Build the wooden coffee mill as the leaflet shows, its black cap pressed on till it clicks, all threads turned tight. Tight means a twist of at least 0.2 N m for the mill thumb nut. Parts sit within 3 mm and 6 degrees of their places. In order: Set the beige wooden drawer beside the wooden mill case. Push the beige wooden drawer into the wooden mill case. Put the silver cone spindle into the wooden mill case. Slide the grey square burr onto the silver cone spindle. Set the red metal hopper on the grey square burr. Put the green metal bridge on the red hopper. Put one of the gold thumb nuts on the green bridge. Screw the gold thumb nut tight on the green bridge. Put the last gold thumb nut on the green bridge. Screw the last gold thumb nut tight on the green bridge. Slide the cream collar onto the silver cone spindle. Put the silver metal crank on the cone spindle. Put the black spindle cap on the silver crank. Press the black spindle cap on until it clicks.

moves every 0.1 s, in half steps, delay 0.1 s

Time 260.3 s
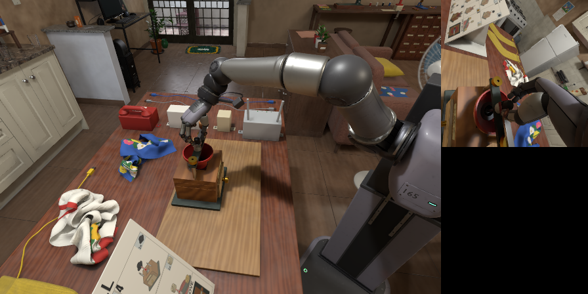C540 R480603382500600500415500448023t512521605i520555606m505558606r492536548e555546351

Rr500499505
Rr500499504
Rm501500500r500499503
R504496498
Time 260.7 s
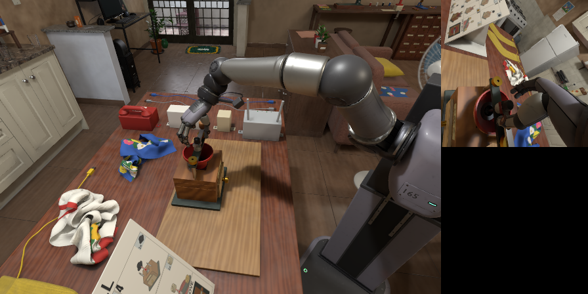C540 R480603382500600500415500448050t512508605i520571605m505571606r492534554e555546351

R504476498r500500501
R506452499
R520426499e523480497
R538410496e537474490
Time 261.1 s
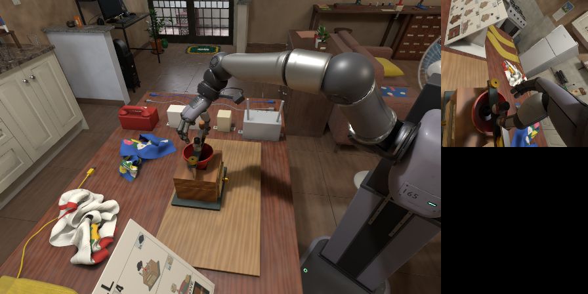C540 R480600382500600500415500448051t512508605i520571605m506570606r492534555e556545351

R563408492e554468478
R580414490e566466475
R579432491
R566448493
